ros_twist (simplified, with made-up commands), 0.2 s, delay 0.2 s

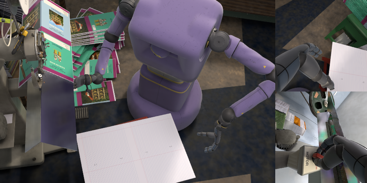R 576 -431 632, 45 -89 3, 69 37 62, 18, tips 17 23 105, 26 56 108, 7 56 108. L 507 396 613, 40 -71 -58, -26 -70 67, 83, tips 17 11 104, 26 -92 107, 7 -92 107. Camera 1331 355 2089, -52 -23 -82, -47 88 6

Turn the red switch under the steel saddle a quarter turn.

right_twist: {linear: {x: -0.005, y: -0.001, z: 0.004}, angular: {x: 0.79, y: -1.04, z: 0.03}}
right_gripper: {position: 0.000}
right_thumb: {thumb_x: 0.009, thumb_y: 0.100, thumb_z: -0.034}
right_index: {index_x: 0.000, index_y: -0.088, index_z: -0.031}
right_middle: {middle_x: 0.000, middle_y: -0.015, middle_z: -0.013}
left_twist: {linear: {x: 0.000, y: 0.000, z: 0.000}, angular: {x: 0.00, y: 0.00, z: 0.00}}
left_gripper: {position: 0.083}
left_thumb: {thumb_x: 0.000, thumb_y: 0.000, thumb_z: 0.000}
left_index: {index_x: 0.000, index_y: 0.000, index_z: 0.000}
left_middle: {middle_x: 0.000, middle_y: 0.000, middle_z: 0.000}
